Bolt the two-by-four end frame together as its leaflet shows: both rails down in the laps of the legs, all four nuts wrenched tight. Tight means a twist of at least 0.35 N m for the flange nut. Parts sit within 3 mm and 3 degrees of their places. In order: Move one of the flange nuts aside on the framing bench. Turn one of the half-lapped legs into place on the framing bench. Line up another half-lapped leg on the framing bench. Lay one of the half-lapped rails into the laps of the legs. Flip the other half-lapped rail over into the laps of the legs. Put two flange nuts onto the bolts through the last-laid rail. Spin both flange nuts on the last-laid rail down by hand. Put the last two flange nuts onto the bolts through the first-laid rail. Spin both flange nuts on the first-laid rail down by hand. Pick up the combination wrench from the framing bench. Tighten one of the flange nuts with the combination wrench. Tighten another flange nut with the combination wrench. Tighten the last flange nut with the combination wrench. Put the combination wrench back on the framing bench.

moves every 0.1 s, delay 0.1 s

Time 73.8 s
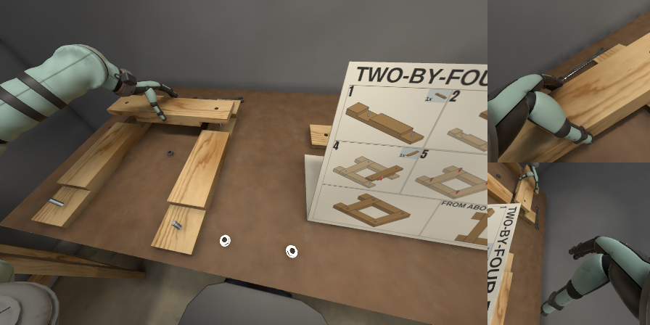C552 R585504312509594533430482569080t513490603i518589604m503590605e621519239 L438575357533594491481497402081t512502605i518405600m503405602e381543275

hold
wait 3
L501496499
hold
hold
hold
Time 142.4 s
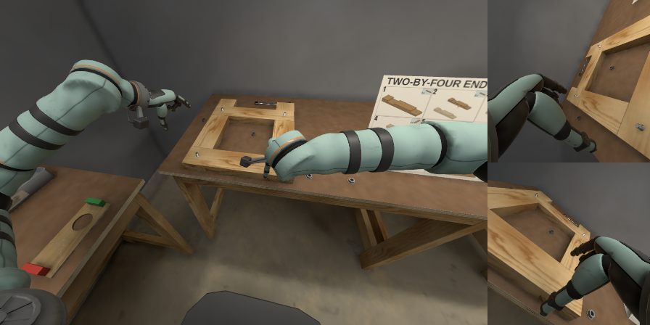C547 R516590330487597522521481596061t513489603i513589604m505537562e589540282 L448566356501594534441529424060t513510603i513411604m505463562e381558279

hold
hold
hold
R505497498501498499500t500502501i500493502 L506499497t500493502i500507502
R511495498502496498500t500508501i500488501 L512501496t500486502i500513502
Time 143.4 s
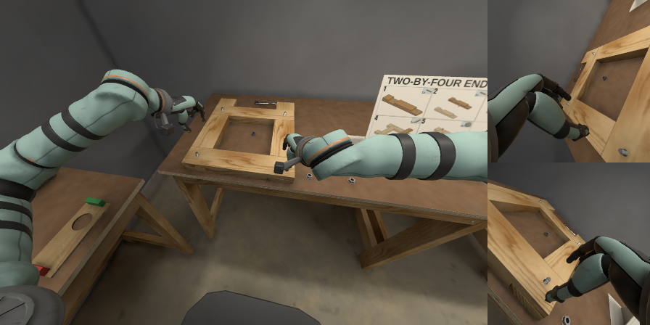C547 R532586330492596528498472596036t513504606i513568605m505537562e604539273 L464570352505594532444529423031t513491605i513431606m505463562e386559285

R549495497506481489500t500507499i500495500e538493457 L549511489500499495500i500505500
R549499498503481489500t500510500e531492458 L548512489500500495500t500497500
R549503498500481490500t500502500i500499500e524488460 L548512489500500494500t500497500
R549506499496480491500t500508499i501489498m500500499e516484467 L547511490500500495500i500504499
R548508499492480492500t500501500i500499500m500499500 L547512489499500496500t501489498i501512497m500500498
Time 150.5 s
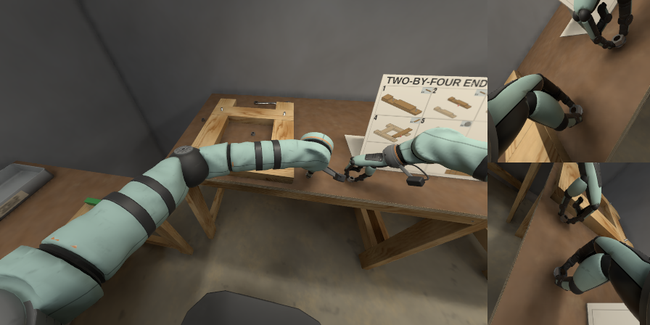C547 R587612328500600500420499560005t513527604i514552605m505538553e624546248 L553612334500600500451500413005t513472604i513448605m505463553e467568305

R496466499501498499500e499485499 L496468499501499499500
R492462499503498499500e499482498 L493464500
R485463500507495498500e499486498 L485466501503497497500e487483507
R476466502511491497500e499490498 L477469502505494494500
R465472503515487497500e497494504 L466474504507491492500
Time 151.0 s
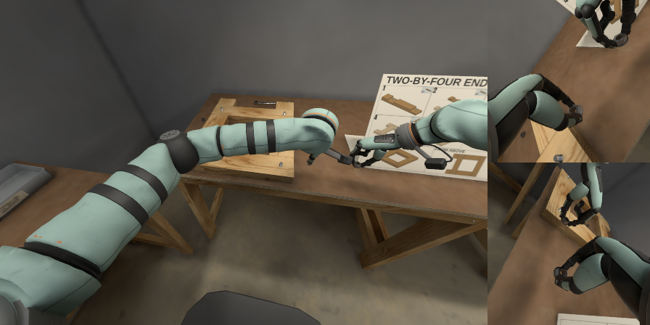C547 R583592329502600509416497554005t513527604i514552605m505538553e624538246 L549594335504600504455505411005t513472604i513448605m505463553e463559308

R457478505517484497500 L457479506509489491500
R453484506514483497500 L453483507510488491500
R450489507510482497500 L451485508509488491500
R450496508504481498500 L450489508507487493500
R449502508497481498500e471507540 L449492508506486495500
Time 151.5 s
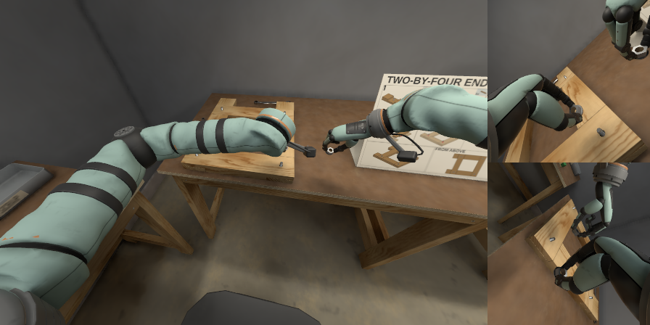C547 R559583334501594533403493523005t513527604i514552605m505538553e621536253 L526584340518596523477527406005t513472604i513448605m505463553e440558311

R450508509490481497500e460507546 L449494509503486497500
R453512510485482497500e452510546 L449496509501487498500
R460514508484485497500e450515541 L449499509500487499500
R468512507485488496500e451519533 L450501509498486501500
R478509504489492497500e461517523 L451502509496486502500
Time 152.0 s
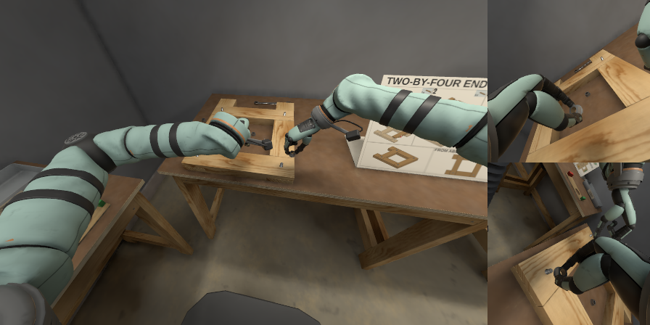C547 R536589338497599512400498493005t513527604i514552605m505538553e599542276 L501582345517593531500532405005t513472604i513448605m505463553e419558307

R487506501494496498500t502508498e475512513 L451505509494486502500
R495502499498499499500 L452507509491486503500
R500499498500500500500 L453509510489487504500
L454511510487487504500
L456513510486487503500
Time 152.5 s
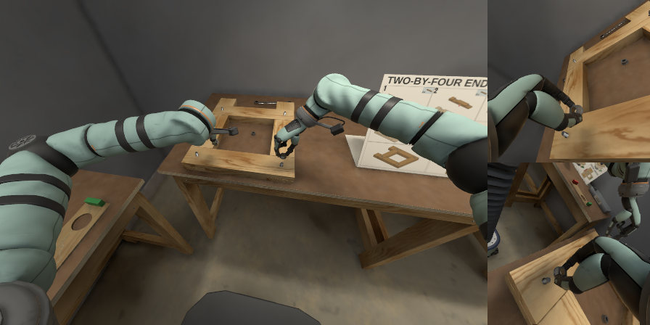C547 R529592339500600500401500485005t514527604i514552605m505538553e588546282 L471586351505598519526517405005t513472604i513448605m505463553e404554300

R500499499 L462512509488489502500
R500499499 L470510507491492502500
L480506504494495502500
L489503501496497501500
L495500499498498501500
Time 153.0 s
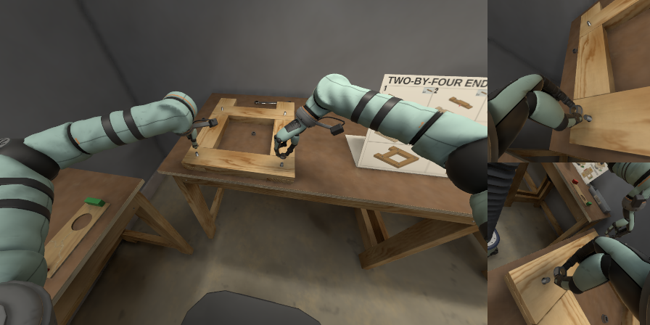C547 R529593339500600500401500485005t514527604i514552605m505538553e588546282 L454593355500600501541501409005t513472604i513448605m505463553e398552296

L499499499
hold
hold
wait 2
R501499498 L502498498
R502499498 L503498498
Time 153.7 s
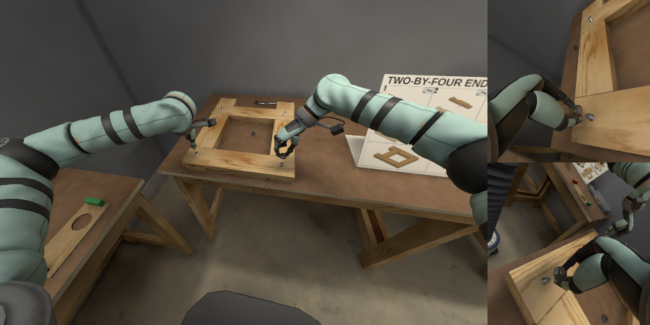C547 R529593339500600500401500485005t514527604i514552605m505538553e588546282 L453593355500600500542500409005t513472604i513448605m505463553e397552296

hold
R501498498
R501498498
hold
R501500498t500512496i501488496 L501499499t502488496i502512496m500499500
R501504499t501515495i502485495 L500503499t502485495i502515495
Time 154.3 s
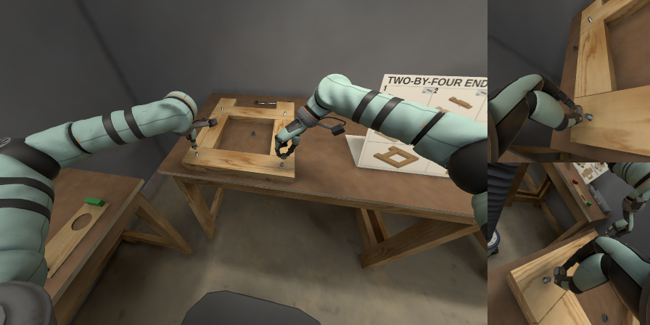C547 R530593339500600500401500485005t514527604i514552605m505538553e589546282 L454593355500600500542500409005t513472604i513448605m505463553e398552296

R501508500e495512502 L500507499t502484494i503516494
R500512500e495518502 L500511500
R501513499e496518502 L499512500
R501511499e496515501 L499510499
R500507499e496510501 L501506499
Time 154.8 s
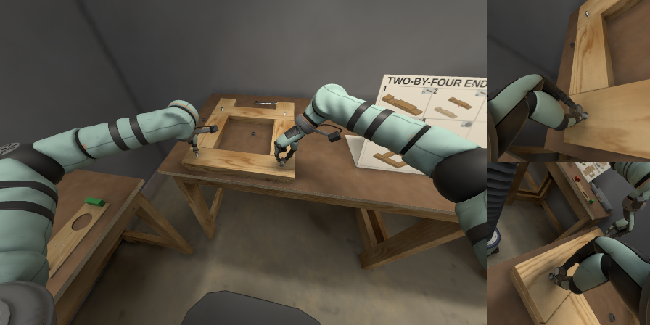C547 R530598340500600500401500485005t514527604i514551605m505538553e588553282 L453598355500600500542500409004t513472604i513448605m505462553e398555296

R500505498 L501504498
R501503498 L500503498
R501501498 L500502499
R500501499 L500503499
L500503498500500500500
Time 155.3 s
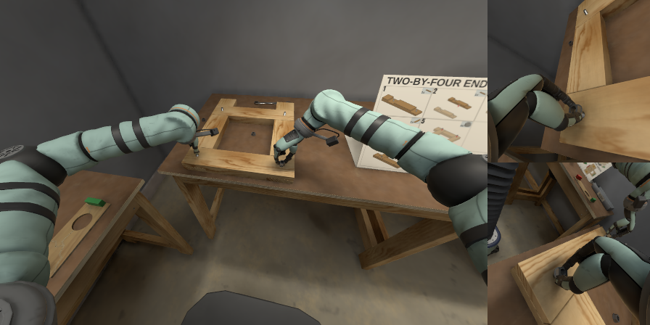C547 R530602340500600501401500485005t513527604i514552605m505538553e588556282 L453601355500600500542500409004t513471604i514447605m505462553e398556296

R501499499
hold
hold
hold
hold
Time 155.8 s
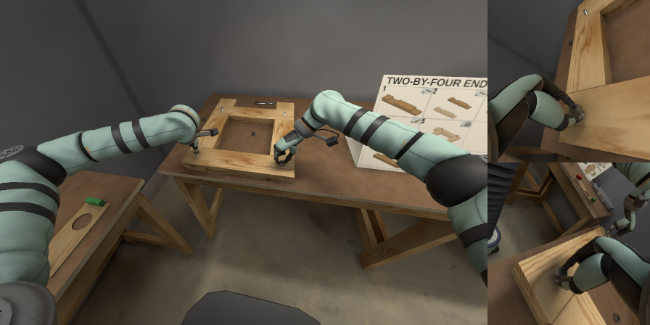C547 R530602340500600500401500485005t513528604i514552605m505538553e588556282 L453601355500600500542500409004t514471604i513447605m505462553e398557296

L500502499
L500501499
L500500499
L500499498
L500499497
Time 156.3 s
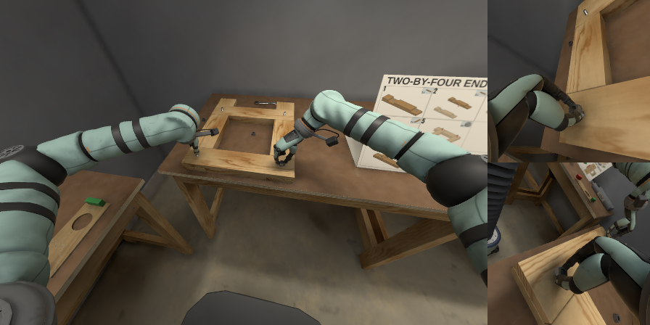C547 R530602340500600500401500485005t513528604i514552605m505538553e588556282 L453601355500600500542500409004t514471604i513447605m505462553e398556296

hold
L499498498
L500497499
L501499499
L501501499
